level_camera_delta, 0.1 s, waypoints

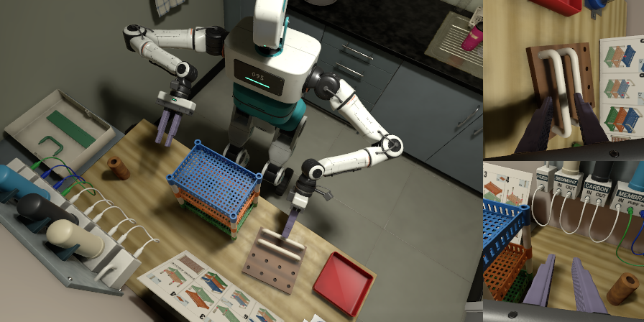R -268 892 551, -33 50 -80, -93 0 38, 28. L 180 1075 278, -29 71 -64, -29 -70 -65, 35. Base. Camera 1163, 1 88 47, 100 -1 0

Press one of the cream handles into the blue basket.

R501500499501501499500 L491522481500501499500 B500500500
